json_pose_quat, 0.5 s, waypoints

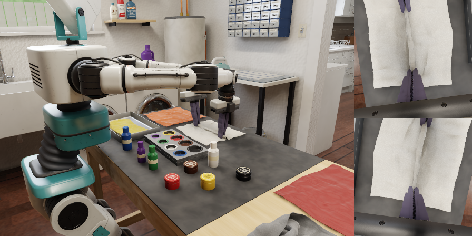R 573 -245 15, 0 10 -100, 100 -5 -1, 2. L 588 -66 16, -1 -19 -98, -100 5 0, 2. Base. Camera -216 -977 448, 57 76 -31, 79 -61 -3
{"right": {"position": [0.573, -0.245, 0.015], "rotation": [0.035, -0.725, -0.687, -0.033], "gripper": 0.002}, "left": {"position": [0.588, -0.066, 0.016], "rotation": [0.067, 0.687, -0.721, 0.066], "gripper": 0.002}, "base": [0.000, 0.000, 0.000]}

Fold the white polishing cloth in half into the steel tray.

{"right": {"position": [0.572, -0.247, 0.060], "rotation": [0.035, -0.724, -0.688, -0.036], "gripper": 0.005}, "left": {"position": [0.587, -0.064, 0.061], "rotation": [0.069, 0.684, -0.723, 0.065], "gripper": 0.005}}
